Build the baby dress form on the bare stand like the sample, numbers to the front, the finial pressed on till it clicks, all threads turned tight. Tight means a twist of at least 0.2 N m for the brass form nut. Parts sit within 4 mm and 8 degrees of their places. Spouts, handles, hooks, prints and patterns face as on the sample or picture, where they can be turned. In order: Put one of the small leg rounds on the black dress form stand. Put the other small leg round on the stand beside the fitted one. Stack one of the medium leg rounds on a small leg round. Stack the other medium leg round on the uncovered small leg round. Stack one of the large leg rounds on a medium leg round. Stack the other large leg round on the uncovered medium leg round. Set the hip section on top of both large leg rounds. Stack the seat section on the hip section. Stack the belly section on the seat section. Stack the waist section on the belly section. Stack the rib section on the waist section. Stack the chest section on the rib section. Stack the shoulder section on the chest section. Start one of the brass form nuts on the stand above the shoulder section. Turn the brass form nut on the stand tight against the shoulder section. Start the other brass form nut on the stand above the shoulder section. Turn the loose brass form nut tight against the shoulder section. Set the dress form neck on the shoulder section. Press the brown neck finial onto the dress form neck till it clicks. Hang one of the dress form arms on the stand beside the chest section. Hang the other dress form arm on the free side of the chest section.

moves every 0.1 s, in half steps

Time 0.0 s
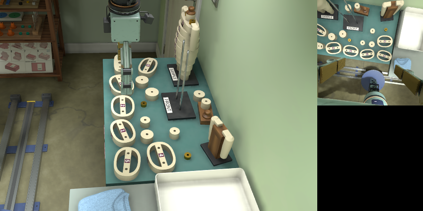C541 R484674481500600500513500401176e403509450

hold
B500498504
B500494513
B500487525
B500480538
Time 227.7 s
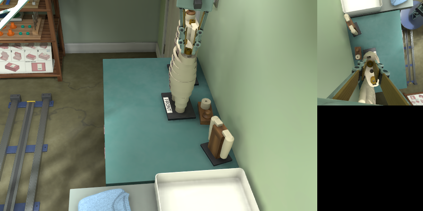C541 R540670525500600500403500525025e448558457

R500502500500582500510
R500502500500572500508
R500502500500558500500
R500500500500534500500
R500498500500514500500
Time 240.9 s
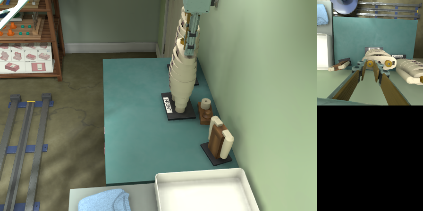C541 R540670525500600500498500600025e448558457

R500502500500528500500
R500502500500550500500
R500502500500570500500
R500502500500582500500
R500502500500586500500
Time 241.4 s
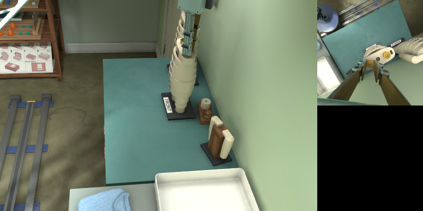C541 R540670525500600500551500586025e448558457

R500502500500586500500
R500502500500586500500
R500502500500586500500
R500502500500586500500
R500502500500584500500
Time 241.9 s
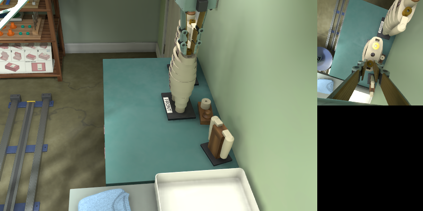C541 R540670525500600500597500524025e447558457

R500502500500584500500
R500502500500584500500
R501502502500586500500
R501502502500586500500
R501502502500586500500
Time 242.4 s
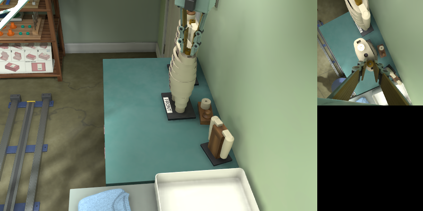C541 R540670525500600500586500448025e448558457

R500502500500586500500
R500502500500584500500
R500502500500584500500
R500502500500586500500
R500502500500586500500
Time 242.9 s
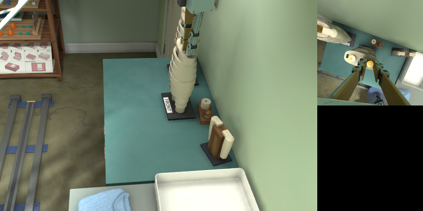C541 R540670525500600500524500403025e448558457

R500502500500586500500
R500502500500584500500
R500502500500584500500
R500502500500586500500
R500502500500586500500
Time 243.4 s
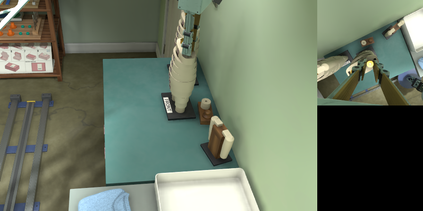C541 R540670525500600500449500414025e448558457

R500502500500586500500
R500502500500584500500
R500502500500586500500
R500502500500584500500
R500502500500574500500
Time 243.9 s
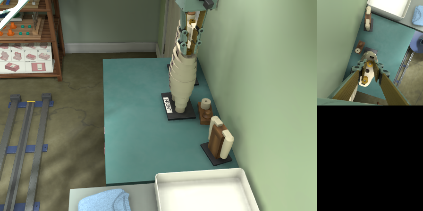C541 R540670525500600500403500474025e448558457

R500502500500558500500
R500502500500534500500
hold
R500502500500502500500
hold
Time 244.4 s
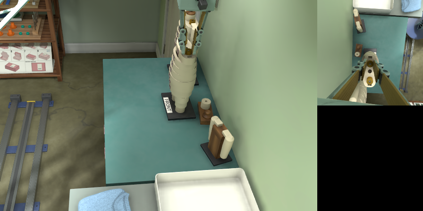C541 R540670525500600500400500496025e448558457

hold
R500502500500514500500
R500502500500530500500
R500502500500548500500
R500502500500558500500
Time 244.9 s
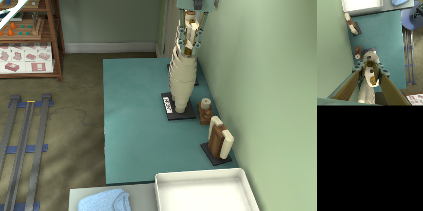C541 R540670525500600500402500522024e448558457

R500502500500554500500
R500500500500540500500
R500500500500522500500
hold
hold
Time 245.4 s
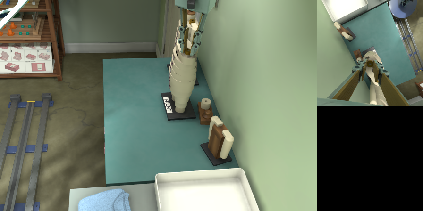C541 R540670525500600500410500544024e448558457

R500500500500518500500
R500500500500536500500
R500500500500542500500
R500500500500540500500
R500500500500526500500
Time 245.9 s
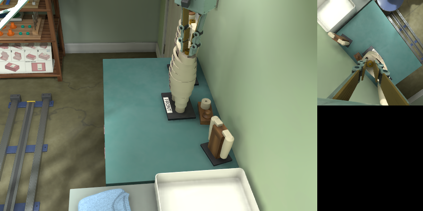C541 R540670525500600500426500567025e448558457

R500500500500512500500
hold
hold
R500500500500502500511
hold
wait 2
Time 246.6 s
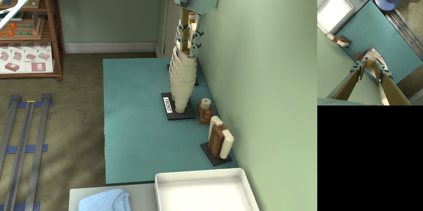C541 R540670525500600500427500568036e448558457

hold
hold
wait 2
R500486500
R505472496
R516456478
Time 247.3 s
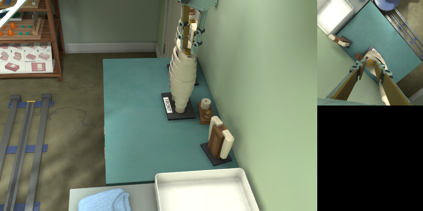C541 R541666524500600500427500569036e447557456

R531452458502496499505
R550452439506486495500
R560462432510476493508
R563486437510474493500
R558512451510478493512
